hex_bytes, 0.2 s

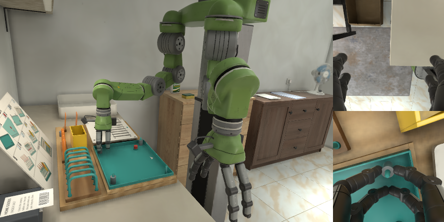R -246 445 880, 0 100 -2, -20 2 98, 14, tips 18 -16 146, 18 14 146, -18 6 143, -18 -6 143. L 135 311 428, 0 100 0, -45 0 89, 126, tips 18 74 147, 18 -74 147, -18 -74 147, -18 74 147. Base. Camera 1274, 2 28 96, 100 -7 0

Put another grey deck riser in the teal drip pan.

7FE8087FA800800800E6180779882780088883480083B81A8007C681A800800800800800800000800800800800800800800800800800800800800800800
